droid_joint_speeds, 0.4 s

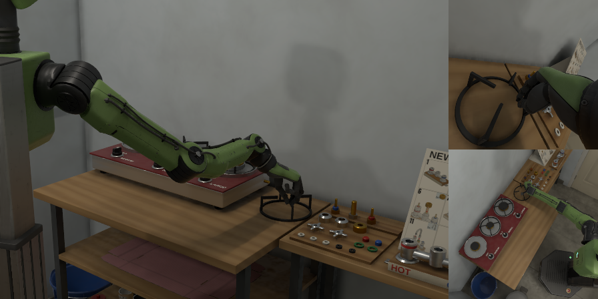R joints 27 42 56 -62 58, 525 -637 856, 4 -13 -99, 33 -93 13, 0, tips 15 41 123, 24 54 125, 7 55 125, -10 41 59. Torso joints 726. Base. Camera -1193 -853 1559, 93 23 -30, 25 -97 2

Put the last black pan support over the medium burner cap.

[0.03, 0.05, 0.21, -0.30, 0.05, 1.00, 0.000, 0.000, 0.000, 0.000, 0.000, 0.000, 0.000, 0.000, 0.000, 0.000, 0.002, -0.004, 0.000, 0.000, 0.000, 0.000]
